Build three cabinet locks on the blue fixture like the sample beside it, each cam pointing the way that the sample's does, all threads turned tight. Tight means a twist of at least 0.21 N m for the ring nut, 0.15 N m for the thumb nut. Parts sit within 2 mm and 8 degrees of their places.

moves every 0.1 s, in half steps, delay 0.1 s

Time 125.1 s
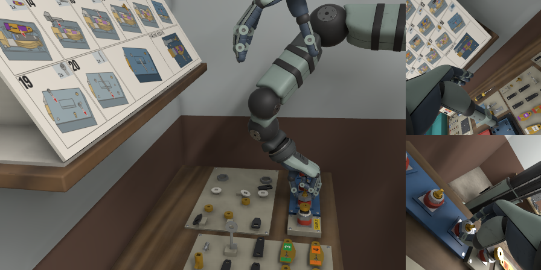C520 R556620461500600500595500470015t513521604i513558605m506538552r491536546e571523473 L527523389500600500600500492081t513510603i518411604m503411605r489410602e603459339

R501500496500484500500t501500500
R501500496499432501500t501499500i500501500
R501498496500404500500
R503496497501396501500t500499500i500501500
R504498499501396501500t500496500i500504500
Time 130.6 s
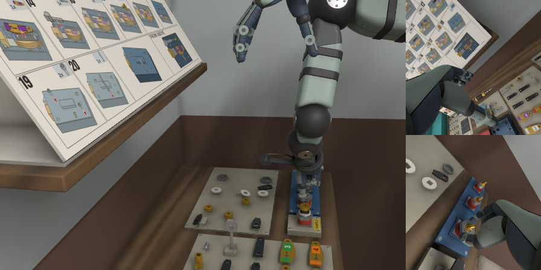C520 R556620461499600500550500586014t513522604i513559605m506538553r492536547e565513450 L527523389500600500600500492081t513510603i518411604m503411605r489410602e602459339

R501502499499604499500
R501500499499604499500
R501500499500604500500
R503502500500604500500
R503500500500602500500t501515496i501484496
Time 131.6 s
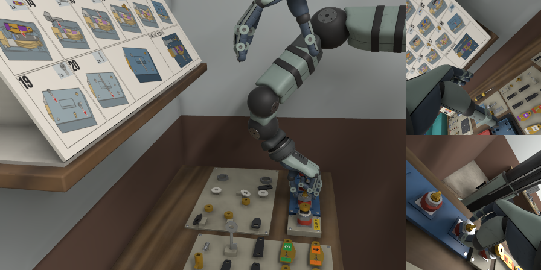C520 R556620461500600500597500475017t514520604i514560605m506538553r492536547e572525476 L527522389500600500600500492081t513510603i518411604m503411605r489410602e603459339

R501498496501394501500t500499500i500501500
R503498497501394501500t499497500i500503500
R504498499500396500500t499497500
R504498501500396500500t499497500i500502500
R503498500500396500500i500501500m500500501r500500501
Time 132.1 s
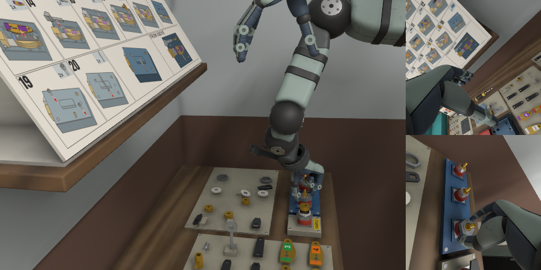C520 R556620460500600500581500559021t514517604i513564605m506538553r492536547e565517456 L527523389500600500600500492081t513510603i518411604m503411605r489410602e603459339

R501498499500398500500t499498500i499500500m500499505r500499504
R501498499501398501500m500500505e502478473
R501498499500396503500m500500505r500499505
R501498499499396501500t499499500m500500505r500499505
R501498499500396500500
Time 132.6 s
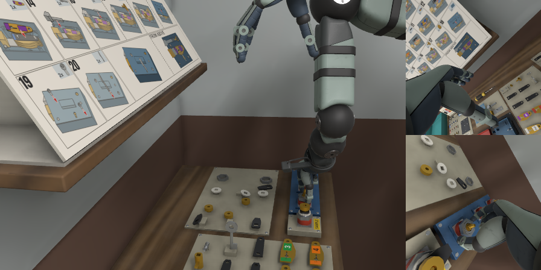C520 R557620461500600500496500600024t513515604i512564605m506537558r492535551e565510447 L527523389500600500600500492081t513510603i518411604m503411605r489410602e603460339

R501498499500398500500
R501498499499410501500m500500501
R500498500500432503500e511488548
R501500501500446503500
R503500500500450500500
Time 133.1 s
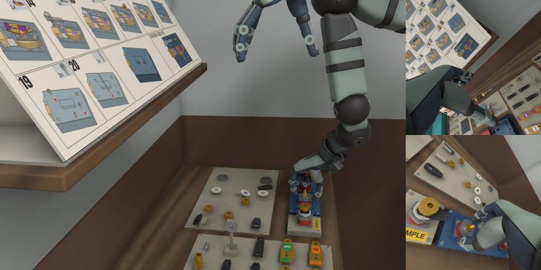C520 R557620461500600500419500559024t513514604i512564605m506537562r492534555e567507453 L527522389500600500600500492081t513510603i518411604m503411605r489410602e603460339

R501498499500450500500
R501498499500452500500
R501498499500452500500
R500498497500452500500m500500501
R499498496500448500500
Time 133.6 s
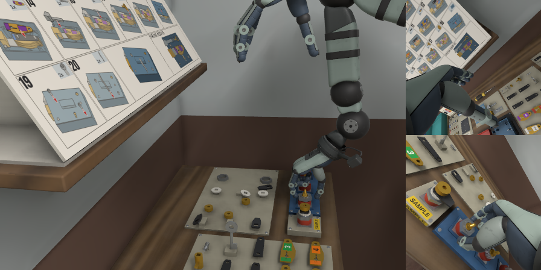C520 R557620461501600500402501518024t513514604i512564605m506537562r492534555e575504473 L527523389500600500600500492081t513510603i518411604m503411605r489410602e603459339

R499498496499432501500
R500496497499416501500t500501500
R501496499499404501500t500504500i501496500
R500498497500402500500t500505500
R503500497500432500500i500496500
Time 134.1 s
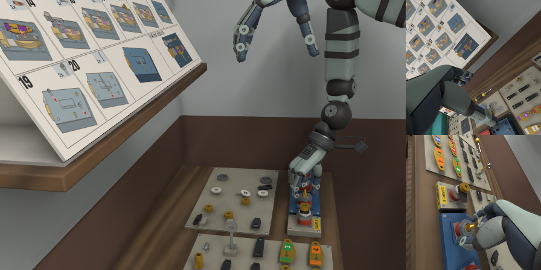C520 R557619461500600500415500447022t513516604i513563605m506537563r492534555e582505483 L527523389500600500600500492081t513510603i518411604m503411605r489410602e602460339

R503498497500472500500t500504500i500502500
Rt500499500i499500500
R503498497t500505499i501493499m500500499
Rt501512497i502485497m500500497r500500498
Rt501517495i502482495
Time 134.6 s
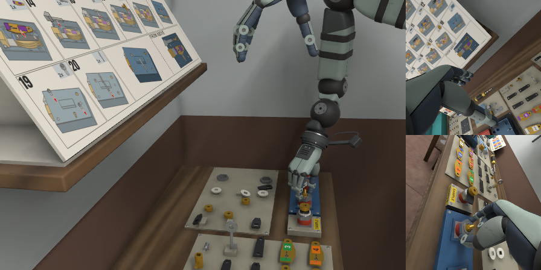C520 R557619461500600500429500430016t513520604i513560605m506537562r492534555e581505482 L527523389500600500600500492081t513510603i518411604m503411605r489410602e603459339

Rm500500497r500500497
R501500496t502517496i502483496m500500497
Rr500500498
Rm500500497r500500498
Ri502484495r500500498
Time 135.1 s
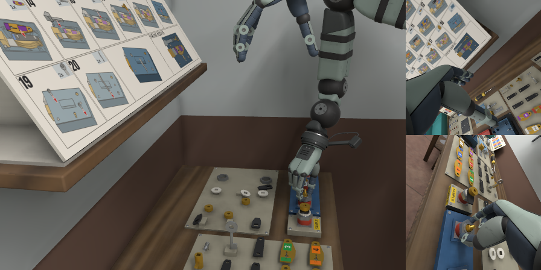C520 R557619461500600500428500430015t513521604i513558605m506537558r492534551e581506482 L527523389500600500600500492081t513510603i518411604m503411605r489410602e603459339

hold
R503500497500516500500m500500498r500500498
R503500497500556500500
R503502497500586500500
R503502497500594500500m500501498r500501499
R504502499501590499500e483500477
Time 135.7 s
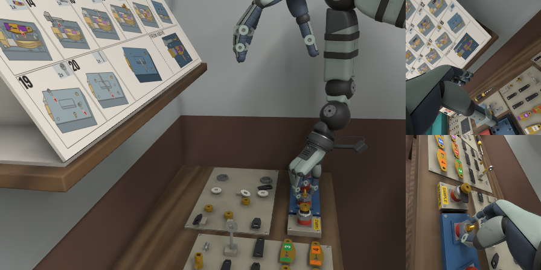C520 R557620461500600500408500460015t512521604i512558605m506537554r492534549e582505483 L527523389500600500600500492081t513510603i518411604m503411605r489410602e602459339

R504502499501574499500
R503502497501558501500r499501499
R504502496501550501500
R504502499500548500500
R504502499500550500500
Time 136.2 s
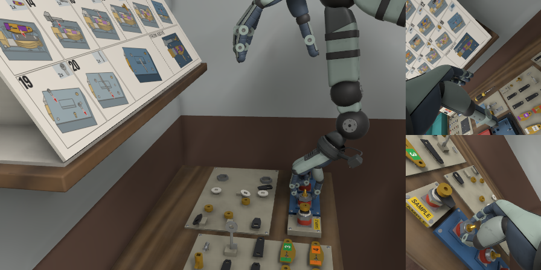C520 R557620461500600500403500524015t512522604i512559605m506538553r491535547e575504472 L527523389500600500600500492081t513510603i518411604m503411605r489410602e602460339

R503502497500550500500
R503502497500550500500
R503502497500552500500
R503502497501566499500
R503502497501588499500
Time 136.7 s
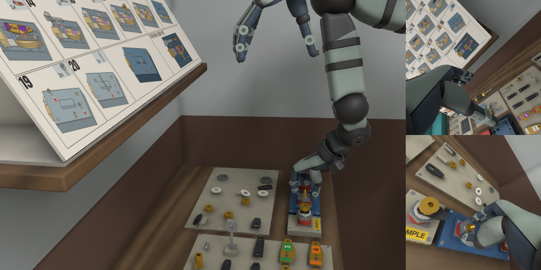C520 R557620461500600499424500565014t512522604i512559605m506538553r491536547e567507455 L527523389500600500600500492081t513510603i518411604m503411605r489410602e603460339

R503502497501602501500
R503502497501606501500e493518493
R503502497500606500500
R503502497499606499500
R503502497499606499500
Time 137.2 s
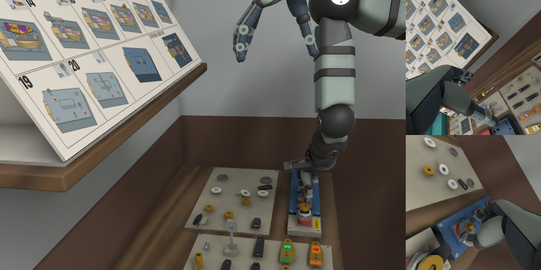C520 R557620461499600500503500600014t513522604i512559605m506538553r491536547e565511448 L527523389500600500600500492081t513510603i518411604m503411605r489410602e602459339

R503502497501606499500
R503502497501606499500
R503502497500606500500
R503502497499606501500
R503502497497606500500
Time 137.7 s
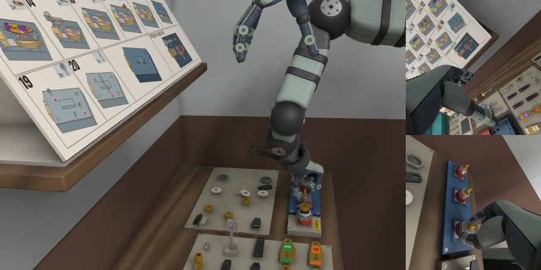C520 R556620460500600501585500553015t514522604i512559605m506538553r491536547e565518457 L527523389500600500600500492081t513510603i518411604m503411605r489410602e602459339

R503502497499604499500
R503502497500604500500t500515496r500501500
R503502497500580500500t500507498i501492498
R503500497499540499500t500501500i500501500r500499500
R501500496500486500500t501500500r500499500
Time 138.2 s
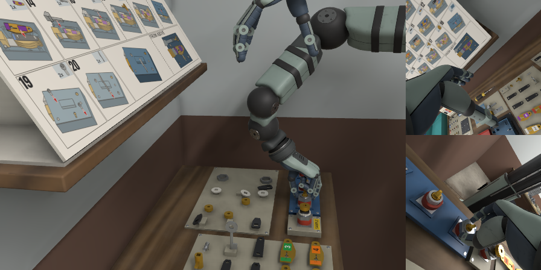C520 R556620460499600500596501471015t514521604i512559605m506538553r491536547e572525477 L527523389500600500600500492081t513510603i518411604m503411605r489410602e603459339

R503500494500434500500t501500500i500501500
R503498494500404500500t500499500i500501500
R501498496500396500500i500502500
R503498500500398500500t499496500i500504500
R504498501500398500500i500504500
